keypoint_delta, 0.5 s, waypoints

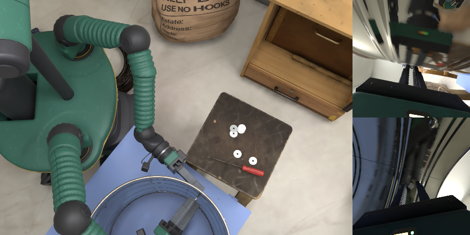R 55 1210 81, 61 0 79, -38 -88 29, 32. L 77 1210 128, 70 1 -71, 2 100 3, 13. Base. Camera 2012, 0 96 29, 100 0 0

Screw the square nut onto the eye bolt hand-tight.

R500499500492469505506535494 L500500500499488499500513499 B500500500
